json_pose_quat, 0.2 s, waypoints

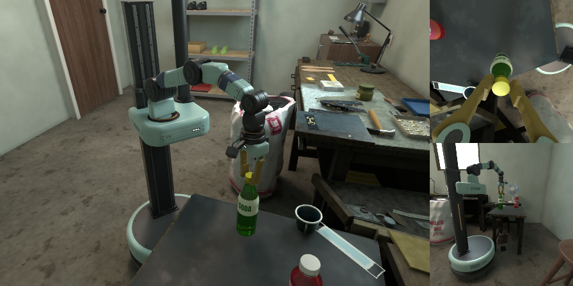R 446 104 717, 1 1 -100, -100 1 -1, 30. Camera 918 -297 1167, -75 45 -49, 51 86 0
{"arm": {"position": [0.446, 0.104, 0.717], "rotation": [0.004, -0.702, 0.712, 0.000], "gripper": 0.030}}

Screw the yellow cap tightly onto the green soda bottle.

{"arm": {"position": [0.447, 0.104, 0.709], "rotation": [-0.001, -0.704, 0.710, 0.003], "gripper": 0.020}}
